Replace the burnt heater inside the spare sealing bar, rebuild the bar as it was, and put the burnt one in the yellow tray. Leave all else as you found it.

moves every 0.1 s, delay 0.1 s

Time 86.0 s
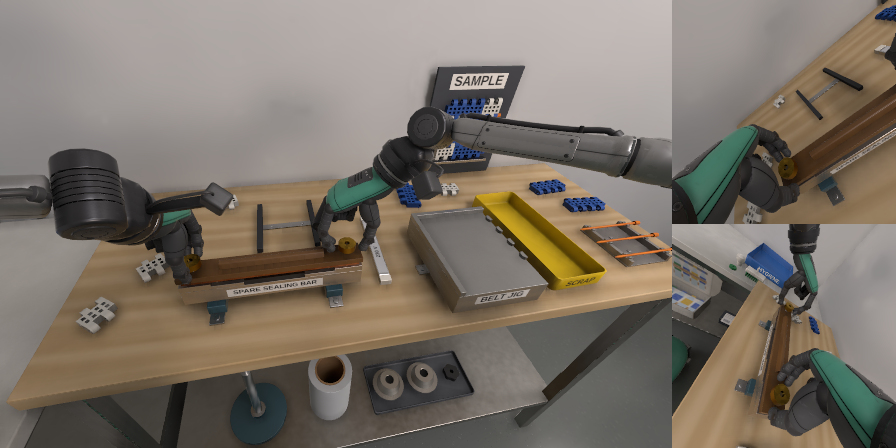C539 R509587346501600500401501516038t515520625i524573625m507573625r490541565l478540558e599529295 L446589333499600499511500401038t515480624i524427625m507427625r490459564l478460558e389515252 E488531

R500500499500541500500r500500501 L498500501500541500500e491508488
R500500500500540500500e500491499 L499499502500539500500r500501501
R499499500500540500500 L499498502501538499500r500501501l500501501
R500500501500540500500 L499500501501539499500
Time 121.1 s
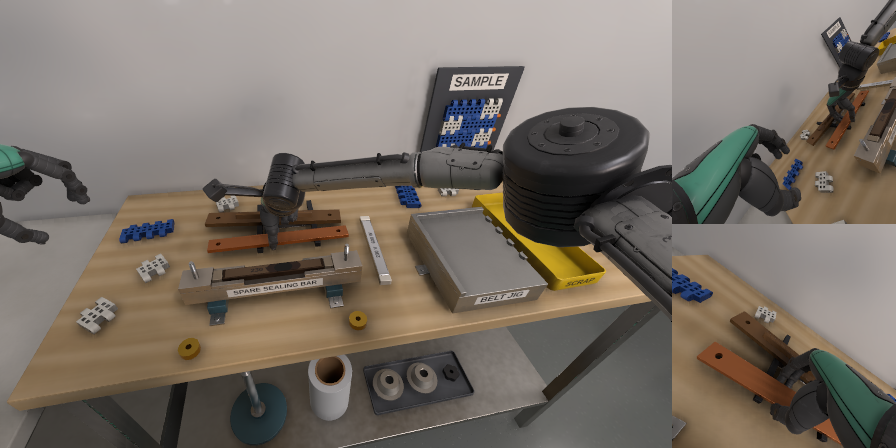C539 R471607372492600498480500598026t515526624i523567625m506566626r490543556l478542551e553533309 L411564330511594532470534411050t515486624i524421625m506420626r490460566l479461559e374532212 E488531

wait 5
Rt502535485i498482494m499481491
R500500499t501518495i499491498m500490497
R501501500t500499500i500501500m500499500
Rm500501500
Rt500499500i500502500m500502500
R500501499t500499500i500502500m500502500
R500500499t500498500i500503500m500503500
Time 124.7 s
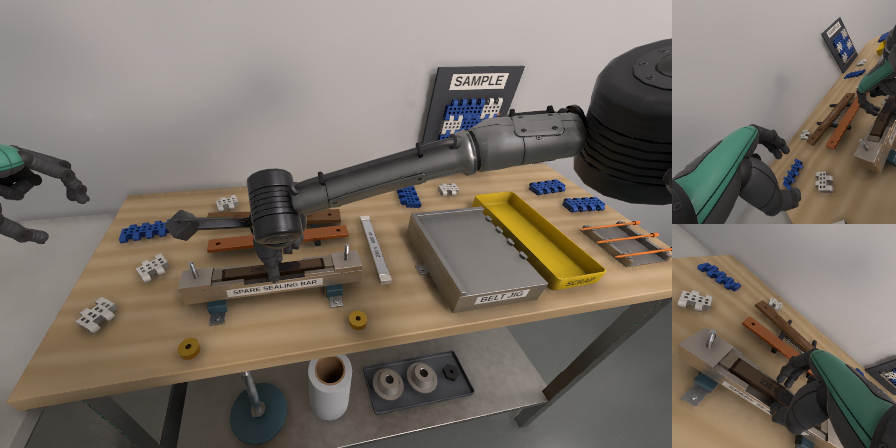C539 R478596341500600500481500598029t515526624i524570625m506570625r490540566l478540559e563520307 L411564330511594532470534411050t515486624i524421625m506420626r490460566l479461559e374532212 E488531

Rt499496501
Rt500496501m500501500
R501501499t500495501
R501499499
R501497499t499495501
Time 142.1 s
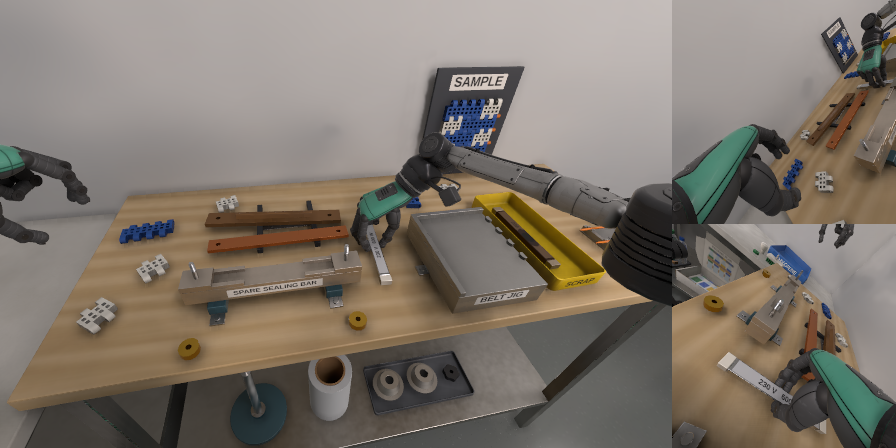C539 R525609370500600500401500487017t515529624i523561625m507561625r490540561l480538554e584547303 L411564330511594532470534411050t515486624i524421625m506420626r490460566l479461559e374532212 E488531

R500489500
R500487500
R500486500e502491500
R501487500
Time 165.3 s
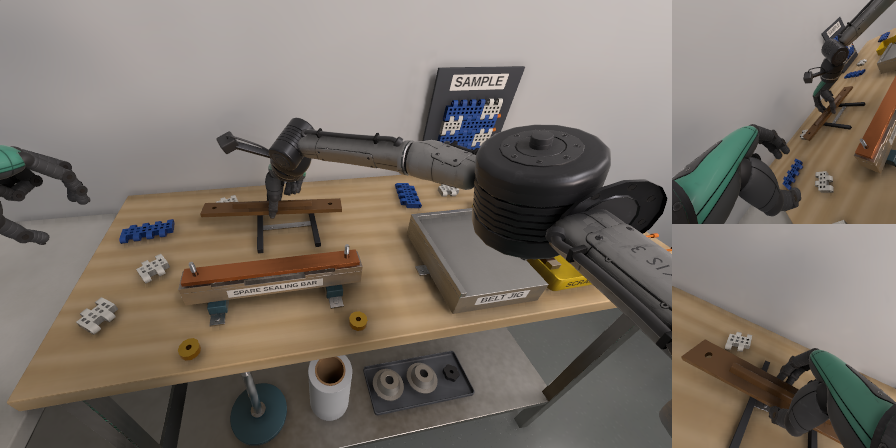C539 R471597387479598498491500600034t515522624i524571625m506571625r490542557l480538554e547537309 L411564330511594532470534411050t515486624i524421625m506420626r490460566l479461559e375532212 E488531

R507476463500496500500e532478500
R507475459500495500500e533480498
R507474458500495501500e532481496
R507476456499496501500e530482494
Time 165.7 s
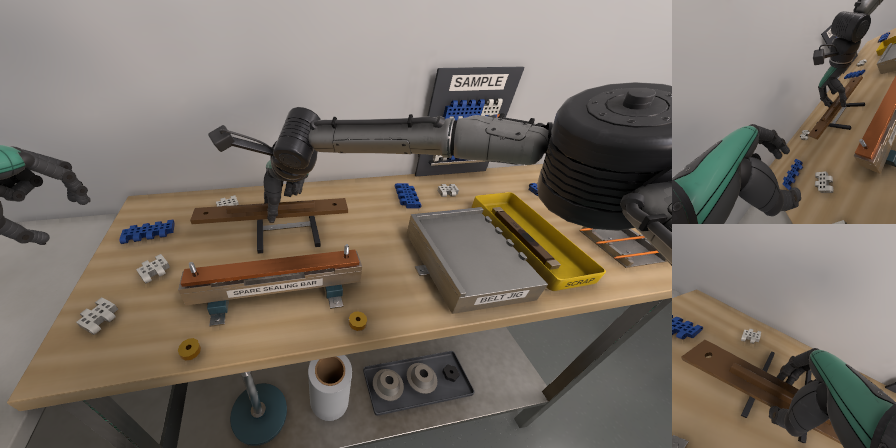C539 R473588372479598497486499599034t515522624i524571625m506571625r490542557l480538554e560528309 L411564330511594532470534411050t515486624i524421625m506420626r490460566l479461559e374532212 E488531

R508479455499496500500e527484493
R508486454e523487493
R508492455e518491494
R507497460e514493495
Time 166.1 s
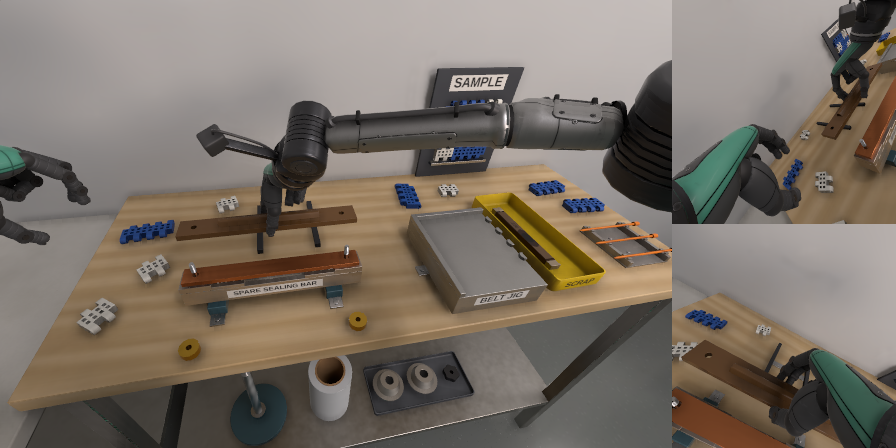C539 R476582353479598497482499598034t515522624i524571625m506571625r490542557l480538554e571522306 L411564330511594532470534411050t515486624i524421625m506420626r490460566l479461559e374532213 E488531

R505499468e511495496
R503505479
R501506489
R501506495
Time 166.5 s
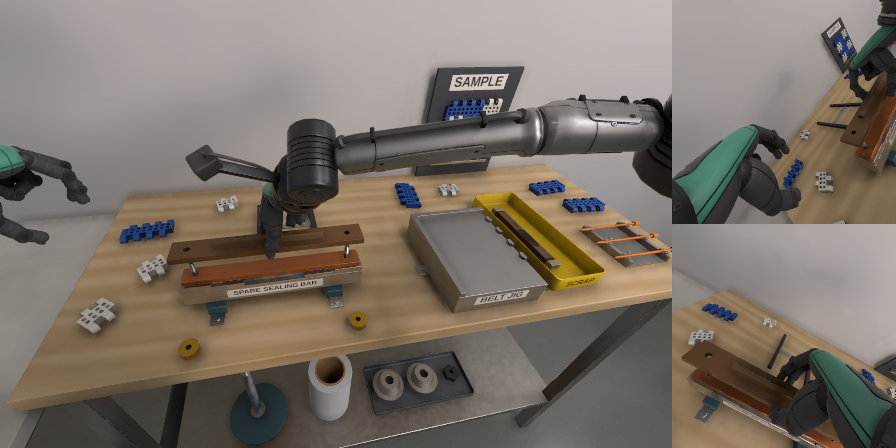C539 R478583342479598496481500598034t515522624i524571625m506571625r490542557l480538554e576520305 L411564330511594532470534411050t515486624i524421625m506420626r490460566l479461559e374532212 E488531

hold
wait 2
R500499500
R501500500
R501501500500499500500
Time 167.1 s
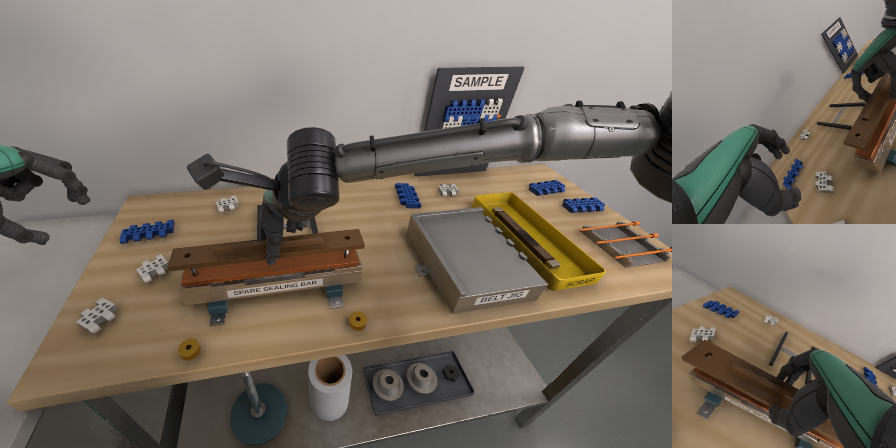C539 R478584341479598496481500598034t515522624i524571625m506571625r490542557l480538554e576521305 L411564330511594532470534411050t515486624i524421625m506420626r490460566l479461559e374532212 E488531

R501501500
R500501500
R500501499
R500501499
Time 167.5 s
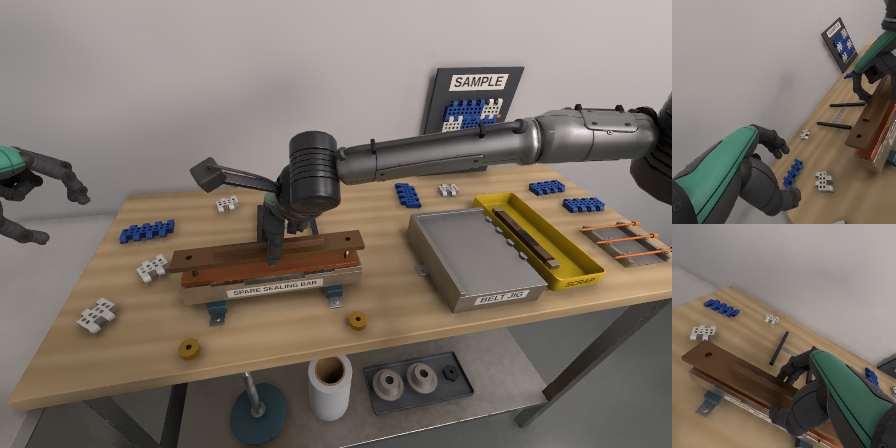C539 R478585341479598496480500598034t515522624i524571625m506571625r490542557l480538554e576521305 L411564330511594532470534411050t515486624i524421625m506420626r490460566l479461559e374532212 E488531

R501500499
R501500500
R500501500
R500501500
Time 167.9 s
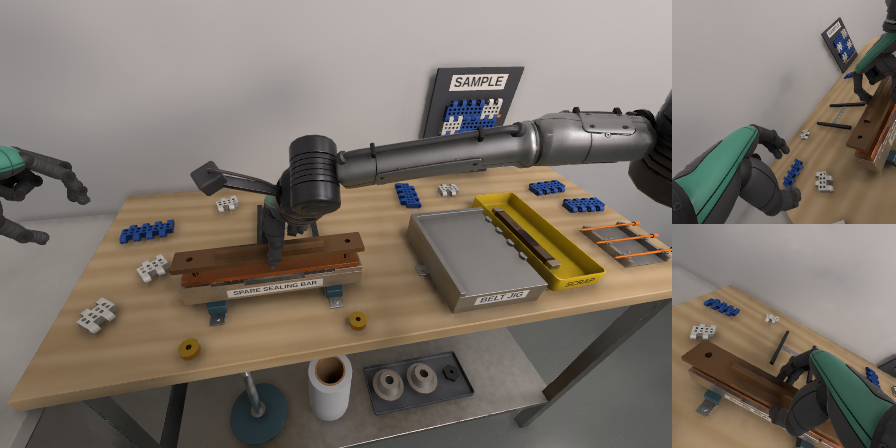C539 R478586341479598496480500598034t515522624i524571625m506571625r490542557l480538554e576522305 L411564330511594532470534411050t515486624i524421625m506420626r490460566l479461559e374532212 E488531

R500501500
hold
hold
hold
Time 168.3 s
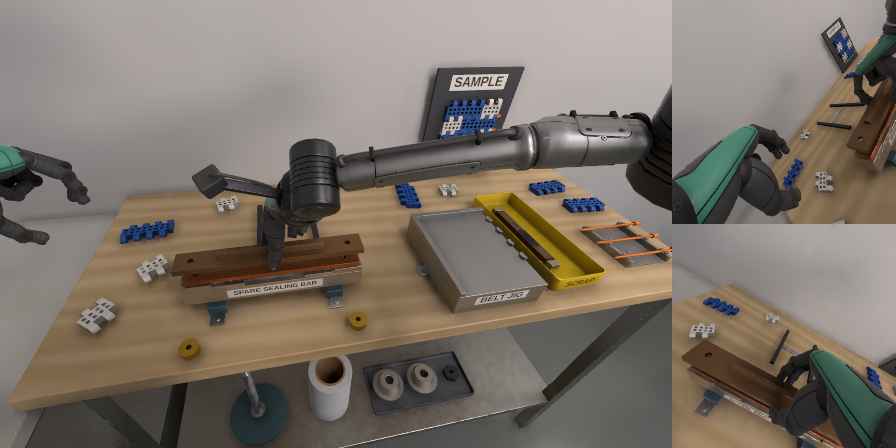C539 R478587341479598496481500598034t515522624i524571625m506571625r490542557l480538554e576522305 L411564330511594532470534411050t515486624i524421625m506420626r490460566l479461559e374532212 E488531

hold
R500498498
R500500498
R501502499
R501503500500501500500
R500504500
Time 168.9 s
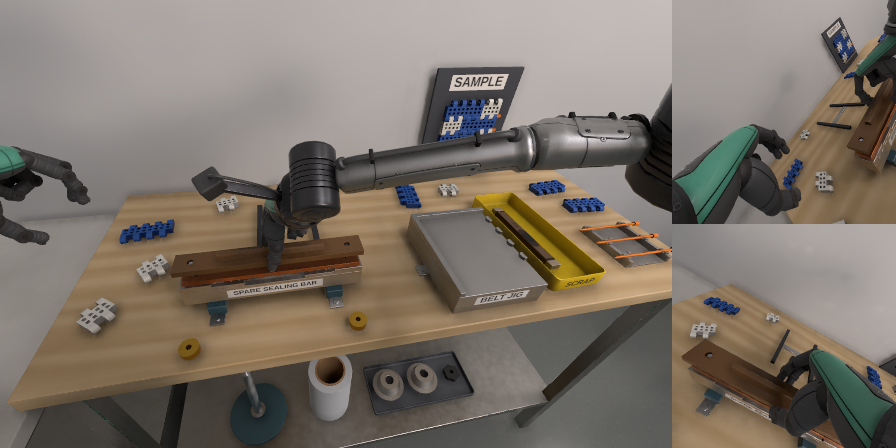C539 R478587341479598496481500598034t515522624i524571625m506571625r490542557l480538554e576522305 L411564330511594532470534411050t515486624i524421625m506420626r490460566l479461559e374532212 E488531

R500504499
R500504499
R500503499
R500502498
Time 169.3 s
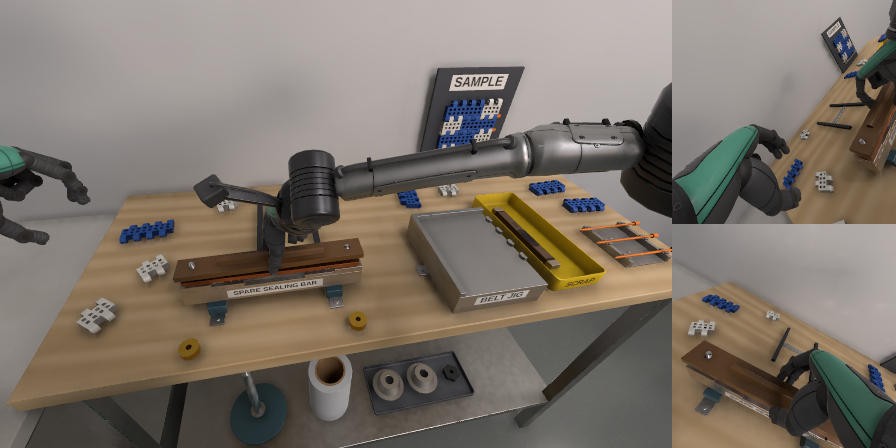C539 R478590341479598496481500598034t515522624i524571625m506571625r490542557l480538554e576524306 L411564330511594532470534411050t515486624i524421625m506420626r490460566l479461559e374532212 E488531

R500500499
R501500500
R501501500
R501501499
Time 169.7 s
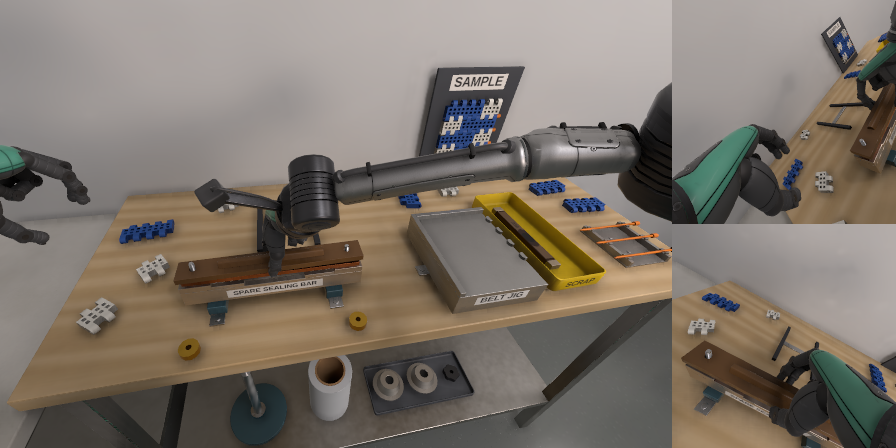C539 R478591341479598496481500598034t515522624i524571625m506571625r490542557l480538554e576524306 L411564330511594532470534411050t515486624i524421625m506420626r490460566l479461559e374532212 E488531

hold
R500501499
R500502500
R500503500
hold
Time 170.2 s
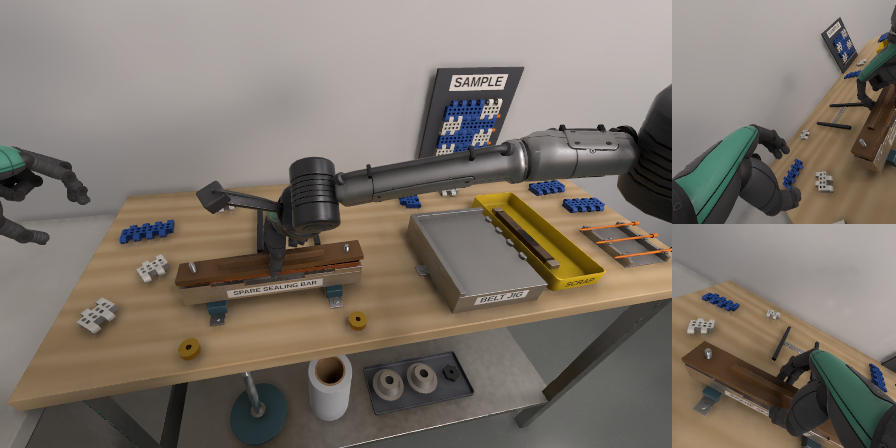C539 R478591341479598496481500598034t515522624i524571625m506571625r490542557l480538554e576525306 L411564330511594532470534411050t515486624i524421625m506420626r490460566l479461559e374532213 E488531

R500503499
Re499498500
hold
hold
hold
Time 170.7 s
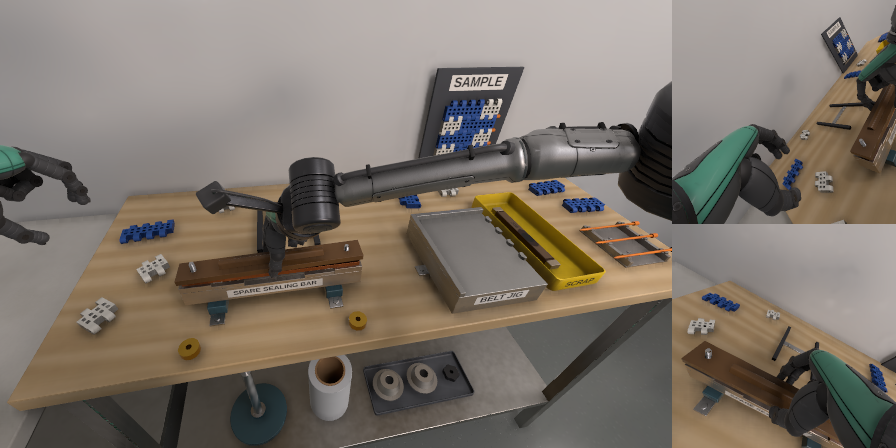C539 R478591341479598496481500598034t515522624i524571625m506571625r490542557l480538554e575524306 L411564330511594532470534411050t515486624i524421625m506420626r490460566l479461559e374532213 E488531

R501502500500500501500
R501500501499500502500
R501500501499500502500
hold
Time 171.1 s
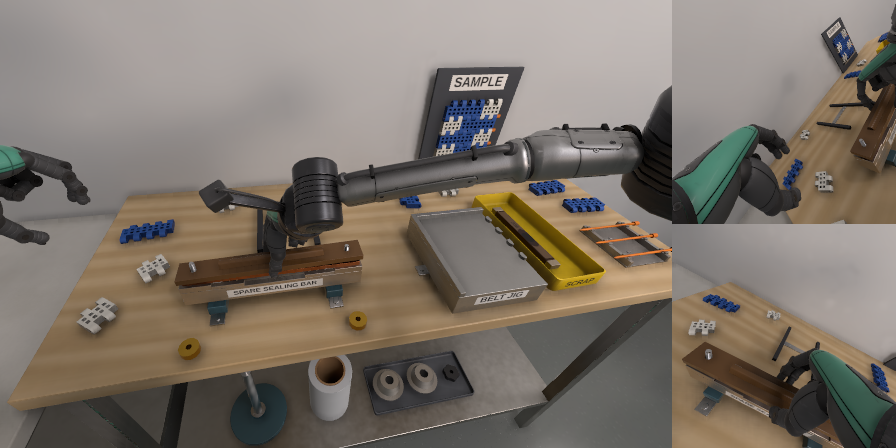C539 R478591341477597496481500598034t515522624i524571625m506571625r490542557l480538554e576524306 L411564330511594532470534411050t515486624i524421625m506420626r490460566l479461559e374532213 E488531

hold
R500501501
R501501501
R501500500
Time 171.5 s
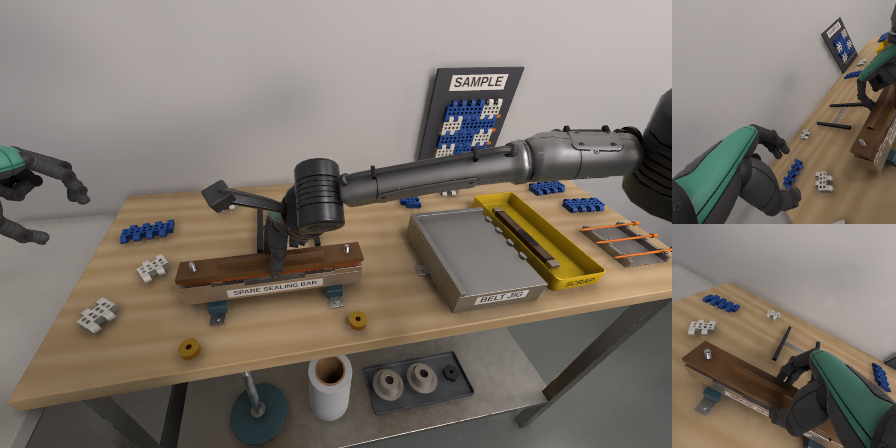C539 R478592341477597495481500598034t515522624i524571625m506571625r490542557l480538554e577525306 L411564330511594532470534411050t515486624i524421625m506420626r490460566l479461559e374532213 E488531

R500499499
hold
R499499500
hold
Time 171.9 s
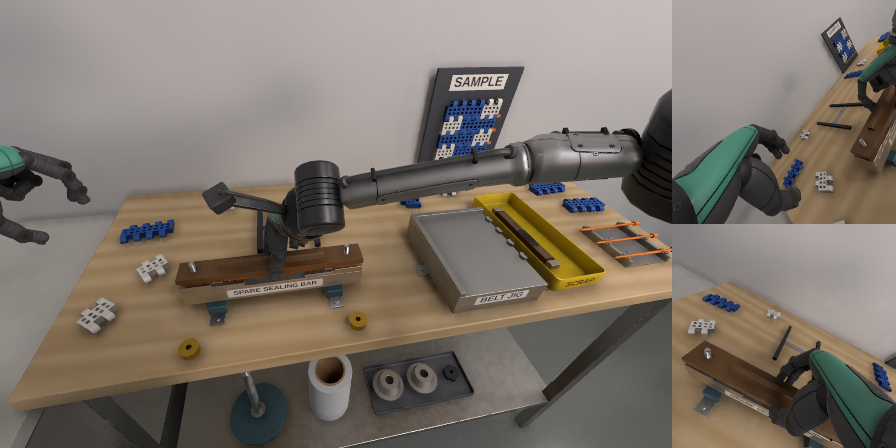C539 R478592341476597495481500598034t515522624i524571625m506571625r490542557l480538554e577525306 L411564330511594532470534411050t515486624i524421625m506420626r490460566l479461559e374532212 E488531

R500499500
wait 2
R501500500t502519495i499490498m500490497l500500501 L503501498499498500500t500499500i500501500m500501500
Rt499500500i500499500m500499500l500500501 L506502497498495500500
Rt500499500i500501500m500501500l501500500 L508504496498493500500
Rt500499500i500502500m500502500l501500500 L509504496498492499500
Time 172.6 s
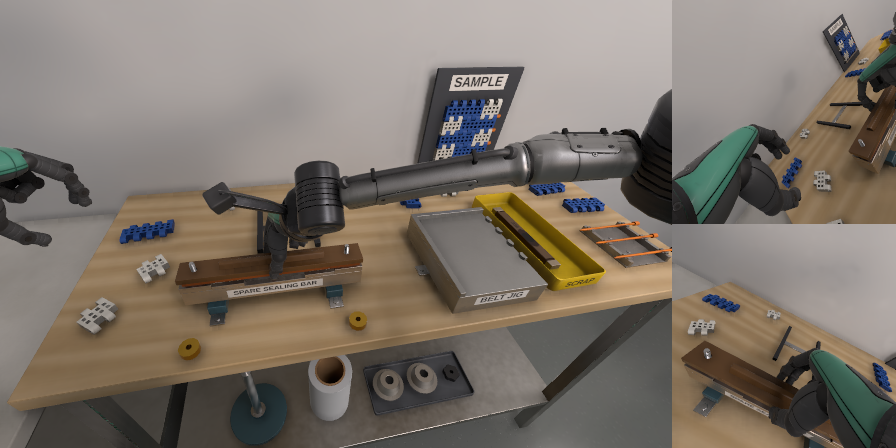C539 R478592341476597495481500598035t515521624i524571626m506571625r490542557l479538554e577525306 L412565329510594531473533409049t515485624i524421625m506421626r490460566l479461559e374532213 E488531

Rt500499500i500503500m500502500 L509505495498491499500
R500499500t500498500i500503500m500503500 L510505495497490500500
R500489500500499500500t500492500i500508500m500508500r500498502l500500501 L511506494497490500500
R500478499m500508500r500497503l500500503 L511505495497490499500
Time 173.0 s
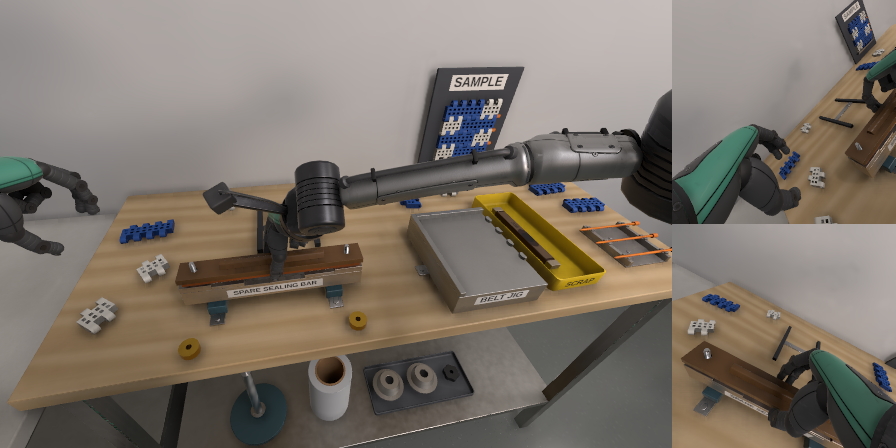C539 R478592341476597495481500598041t515518625i524574626m506574626r490542557l480538554e577525306 L416567328507595529486530406049t515485624i524422625m506421626r490460566l479461559e374532213 E488531

R503475498501494500500t500495500m500505500r500499506 L511505495497490499500
R507478496502488499500t500499500i499502500r500500505e516488492 L511505494497490500500
R510486495503484499500i499500500r500500503l500501503 L511505494497490500500
R511493495503482499500t500501500r500500502 L511505495497490499500
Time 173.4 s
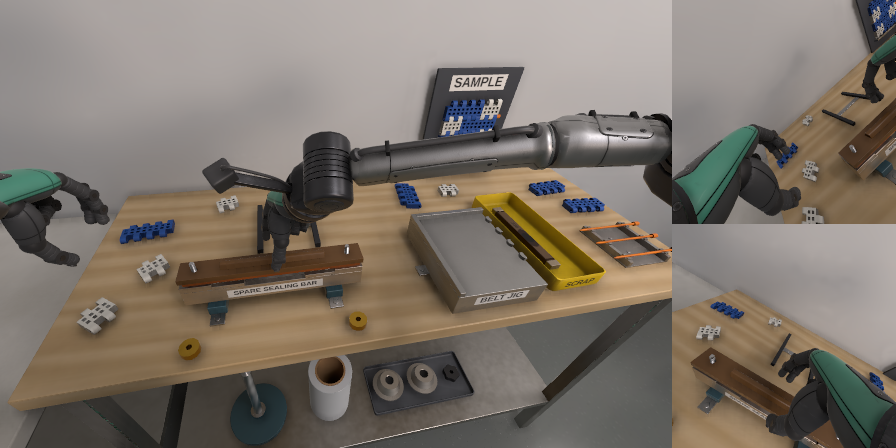C539 R480584341477597495472499596054t515512625i524581626m506581626r490540562l479538557e581522304 L420570325504596526500526403049t515485624i524422625m506421626r490460566l479461559e375530216 E488531

R511500495503482499500r500500502l500501502 L511507495497490499500
R511499495503482500500 L510506495497490500500
R511498495503482499500r500500502 L510505495497490500500
R511498494503481499500 L511505495497490500500
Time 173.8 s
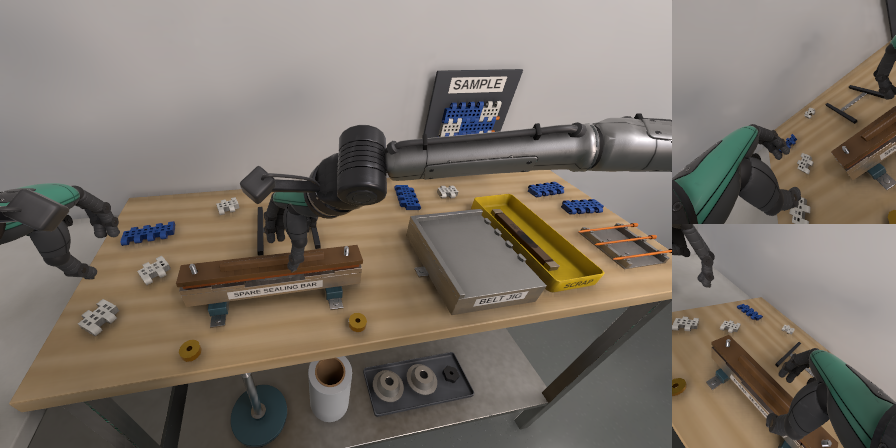C539 R484583339480598494449495586053t515513625i523581626m506581626r490540565l479539559e589522300 L424573323501597523515522404049t515485624i524422625m506421626r490460566l479461559e375528220 E488531

R511498494503481499500 L511505494496490499500
R511498495503481499500e512501493 L511506494496490499500
R511498495503482499500e512501493 L510506495497490500500e506490519
R511498495503482499500e511504493 L510506495497490500500e507488519
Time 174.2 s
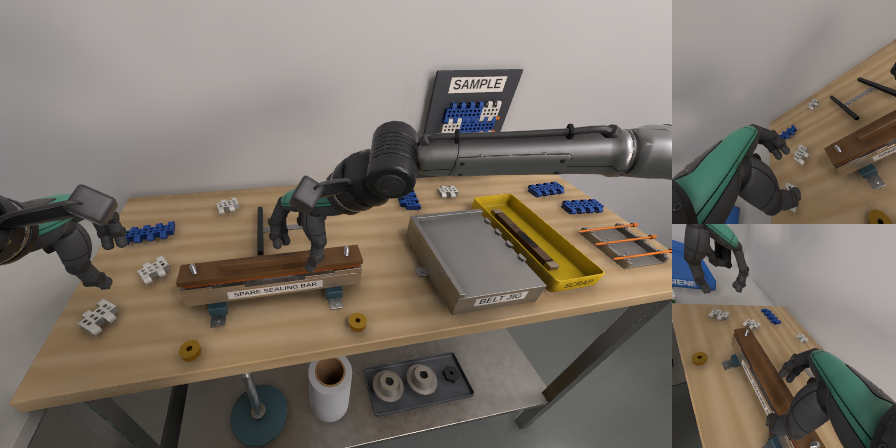C539 R489582336484598493427492568053t515513625i523581626m506581626r490540566l479539559e595523297 L429575321499598518529517406049t515485624i524422625m506421626r490460566l479461559e376525227 E488531

R511497494504481499500e510505494 L510504495497490500500
R511498494504481499500 L511506494496490499500
R511498494503481499500 L511506495497490499500
R511498495503481499500 L510506495497490500500
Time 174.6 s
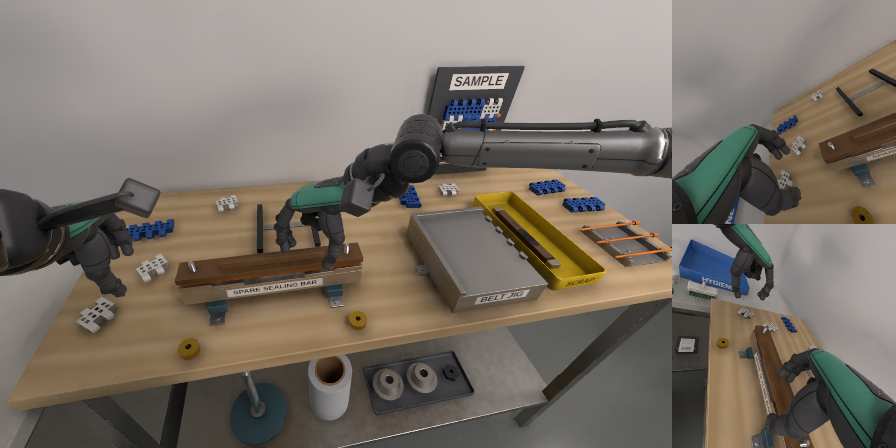C539 R493580334487599495413491549053t515513625i523581626m506581626r490540566l479539559e599524294 L432576318497599514541514410049t515485624i524422625m506421626r490460566l479461559e379519235 E488531

R511498495503481499500 L510506495497490500500
R511498494503481499500 L511507495497490499500
R511498494503482499500 L510509495497490499500
R511499495504482499500 L510510495497490499500
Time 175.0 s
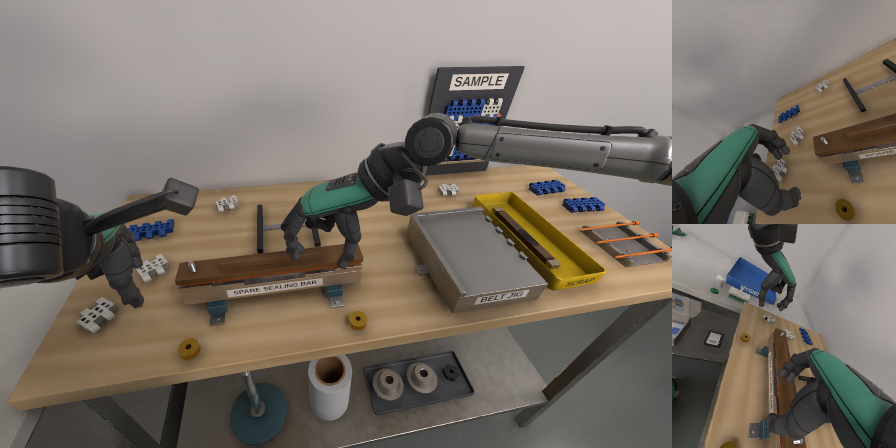C539 R499579331490599496402491520053t515513625i523581626m506581626r490540566l479539559e602528293 L437579316496600509556509418049t515485624i524422625m506421626r490460566l479461559e383517243 E488531

R511500495504481499500e500503500 L510513494498490499500
R511501495503481498500e500500500 L510515494498490499500
R511506494502481498500 L510517495498490498500
R511513494502481498500 L510518495498490498500
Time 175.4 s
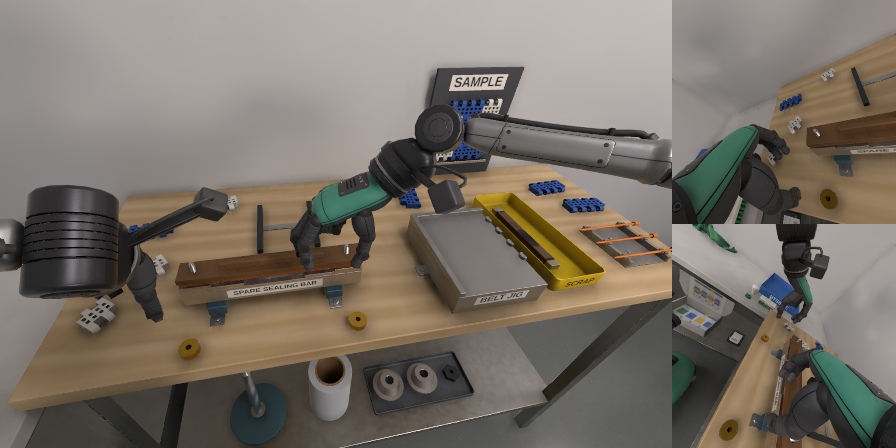C539 R503580329492600499401492493053t515513625i523581626m506581626r490540566l479539559e602530293 L442585313497600505567506426049t515485624i524422625m506421626r490460566l479461559e388516252 E488531

R511518495501482498500 L510518495498490498500
R511521495501482498500 L510518495498490498500
R511523495501481497500 L509518495499490499500e513504518
R510523494501481497500 L508517495499491499500
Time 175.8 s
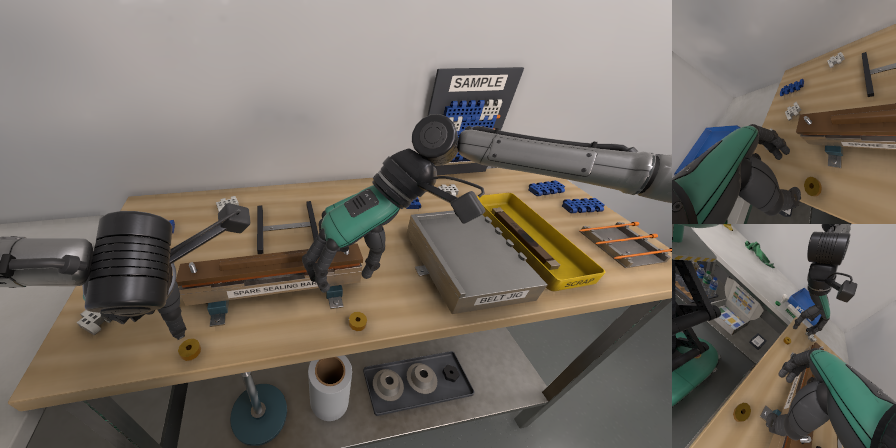C539 R508587327496600499406496466053t515513625i523581626m506581626r490540566l479539559e601534294 L446593311499600502578502437049t515485624i524422625m506421626r490460566l479461559e392519259 E488531

R510523495501483498500 L506517496499494499500
R509522496501485498500e494504504 L503516498
R505523497501490498500 L501514499500499500500
R502521498500496499500 L500511499
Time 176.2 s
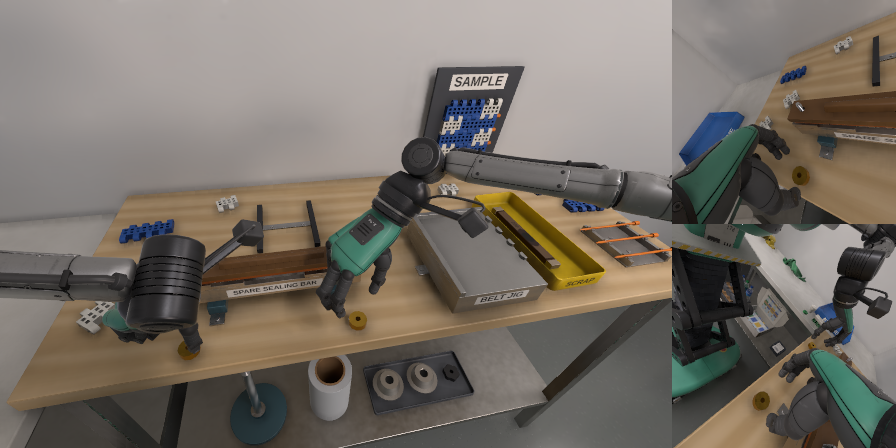C539 R512597325499600500418499443053t515513625i523581626m506581626r490540566l479539559e599537296 L449600309500600500583500445049t515485624i524422625m506421626r490460566l479461559e396522264 E488531

R500514499
R500505500 L500502500
hold
hold
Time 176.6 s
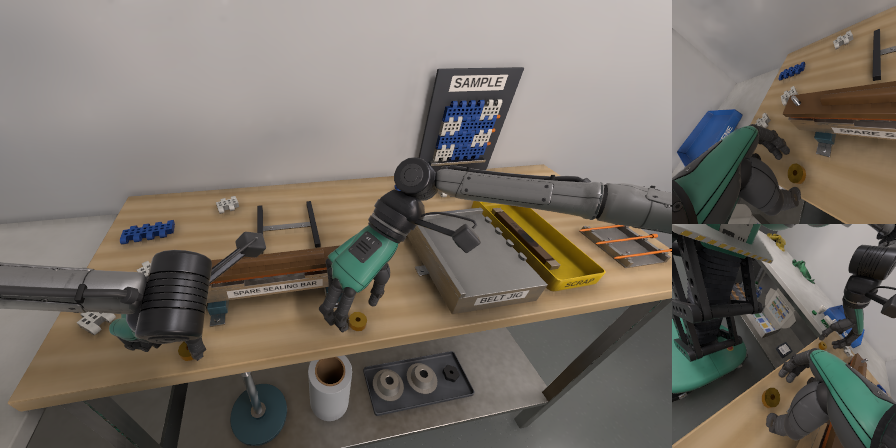C539 R513603325500600500420500440053t515513625i523581626m506581626r490540566l479539559e598539297 L449603309500600501584500445049t515485624i524422625m506421626r490460566l479461559e397523265 E488531

R501503499t500503500i500497500m500497500e502506500 L500503500t500497500i500503500m500503500e499506501
R502507500t500505500i500495500m500494500e502507500 L500508501t500495500i500505500m500505500
R502511500i500495500 L500511501i500505500m500505500
R501509501t500505500i500494500m500494500 L501509501t500496500i500505500m500505500
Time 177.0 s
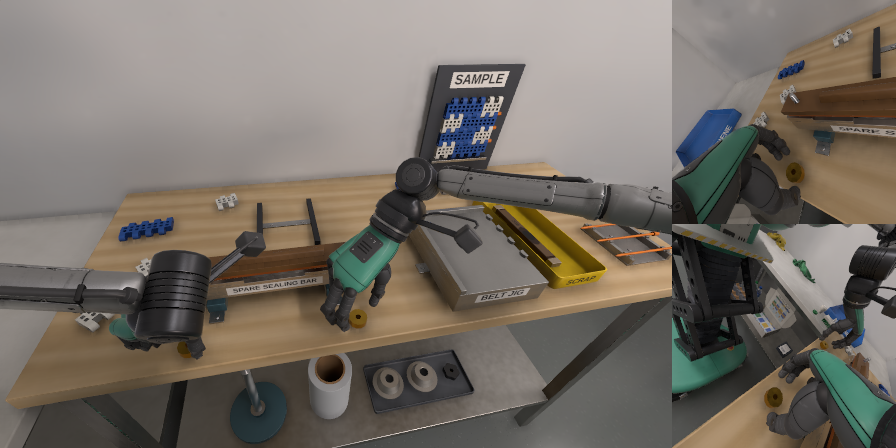C539 R514603324500600500420500441049t515515625i523578626m506578626r490540566l479539559e598540296 L449604309500600500584500445044t515483624i524424626m506424626r490460566l479461559e397524266 E488531

R501510499t500504500i500494500m500494500 L501510499t500496500i500505500m500506500
R500507499t500504500i500494500m500494500 L500508499i500505500m500505500
Rt500504500i500494500m500494500 Lt500496500i500505500m500506500
Rt500505500i500494500m500494500 L500501500t500496500i500505500m500506500
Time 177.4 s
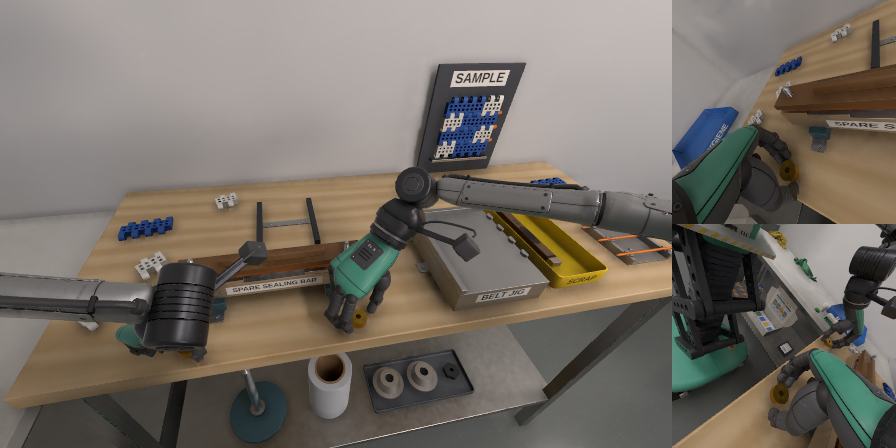C539 R514607324500600500420500441036t515520625i523571626m506571626r490540566l479539559e598541296 L449608309500600501584500445033t515478624i524430626m506430626r490460566l479461559e397526267 E488531

R500500500t500505500i500494500m500494500 L500500500t500496500i500506500m500506500
Rt500505500i500494500m500494500 Lt500496500i500506500m500506500
Rt500505500i500494500m500494500 Lt500499500i500501500m500501500
Rt500502499i500498499m500498499 Lt501492498i499503498m500503498l500500499
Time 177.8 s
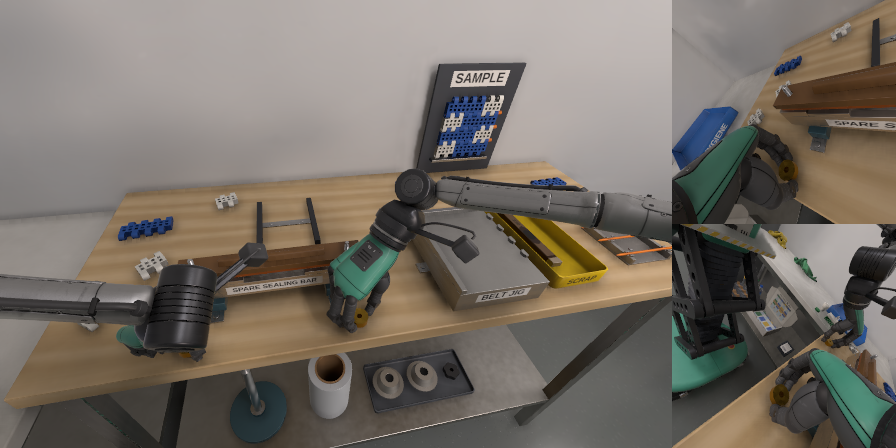C539 R514607324500600500420500441026t515524625i524565626m506565626r490540566l479539559e598541296 L449608309500600501584500445025t515475624i524435626m506436626r490460566l479461559e397526266 E488531

Rt500509498i500497499m500497498r500501499l500500499 Lt501485496i499505498m500505497r500500497l500500497
R500499500t501516496i499494498m500494497r500500497l500500498 L500499500t501482495i499508497m500508496
R500494500t502520494i499492497m500492496l501500497 L500494501500499500500
R500488501t502518495m500491496r500500497 L500488501500498500500i499509498m499509497r500500497l501499498
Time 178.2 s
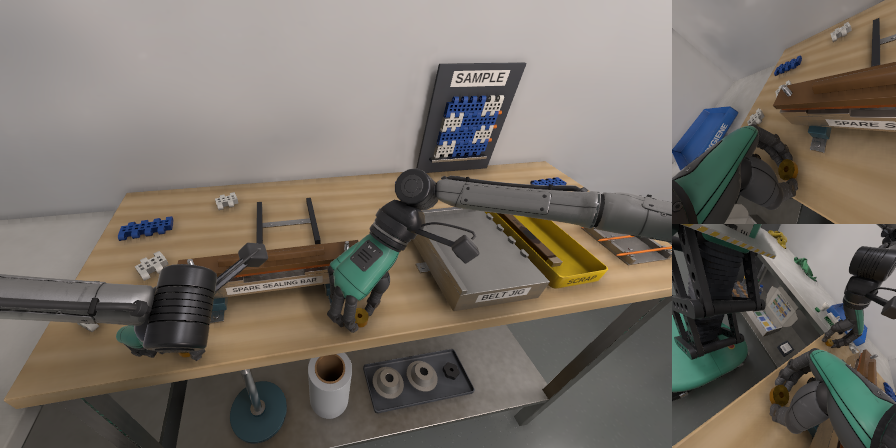C539 R514607324500600500420500441023t515525624i524563626m506563626r490540565l479539559e598541296 L449608309500600501584500445022t515473624i524436625m507437625r490460563l479461557e397526266 E488531

R500481502500501500500t501518495i498491497m500490496r500500497l501501497 L500481502500496500500l501499498
R499476503r500500497 L500475502500495500500r500500497l501499498e501488498
R499470503500501500500r500500497l500500498 L500470503500494500500r500500497l500500498e500486497
R499467503500501500500r500500497l500500498 L500466504500493500500e501484497
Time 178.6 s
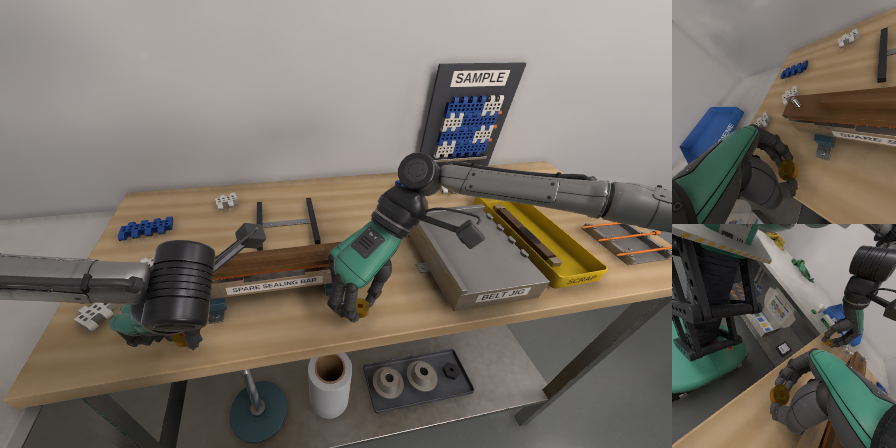C539 R514600325500600500419500441022t515526624i524563625m507563625r491540561l479540555e598539296 L449601310500600501586500449022t515474624i524436626m506437625r491460561l479460555e397523266 E488531

R499463504500502500500 L499463505500492500500r499499497l500500498
R499463506t501518495r499501497l500501498e498485501 L499463507500491500500
R498466513500502500500e494486504 L499467514499490500500e509485503
R495471520500502500500e489488507 L498473523500488500500i498509497r500499499l500499499e515480506
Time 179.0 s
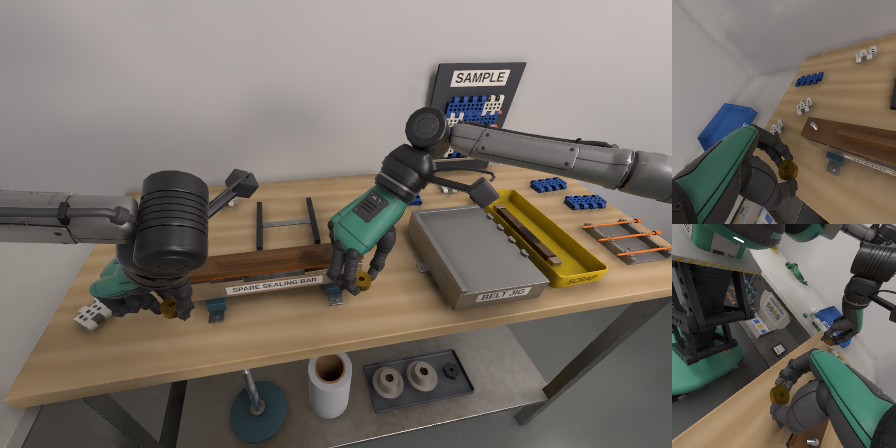C539 R513585327500600500418500443022t515526624i523563625m507563625r491540558l479540553e598534296 L448586312500600501591500459022t515474624i524436626m506437625r490459557l479460552e398517265 E488531

R494481527500502500500r500501499l500501499 L497482530500488500500e517486509
R493488531500503500500 L497489532500489500500e517495512
R493495528 L497495529500491500500r500499499l500499499e516499512
R494496524m499490496r500502499l500501499 L497496525501492500500
